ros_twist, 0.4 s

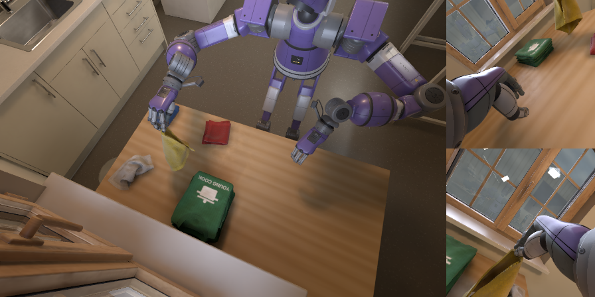R 631 -332 1151, 56 -4 -83, 83 -6 56, 0, tips 15 40 125, 22 51 126, 3 51 126, -13 47 122. L 470 137 968, 12 -5 -99, -91 39 -13, 30, tips 15 -24 124, 21 -69 126, 4 -69 125, -12 -70 121. Base. Camera 908 73 1816, -37 -24 -90, -39 92 -8

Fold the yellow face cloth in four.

right_twist: {linear: {x: -0.072, y: 0.063, z: 0.072}, angular: {x: 0.00, y: -0.14, z: 0.36}}
right_gripper: {position: 0.000}
right_thumb: {thumb_x: 0.000, thumb_y: 0.000, thumb_z: 0.000}
right_index: {index_x: 0.000, index_y: 0.000, index_z: 0.000}
right_middle: {middle_x: 0.000, middle_y: 0.000, middle_z: 0.000}
right_ring: {ring_x: 0.000, ring_y: 0.000, ring_z: 0.000}
left_twist: {linear: {x: 0.005, y: 0.013, z: 0.005}, angular: {x: -0.05, y: -0.10, z: -0.17}}
left_gripper: {position: 0.030}
left_thumb: {thumb_x: 0.000, thumb_y: 0.000, thumb_z: 0.000}
left_index: {index_x: 0.000, index_y: 0.000, index_z: 0.000}
left_middle: {middle_x: 0.000, middle_y: 0.000, middle_z: 0.000}
left_ring: {ring_x: 0.000, ring_y: 0.000, ring_z: 0.000}
cmd_vel: {linear: {x: 0.000, y: 0.000}, angular: {z: 0.000}}
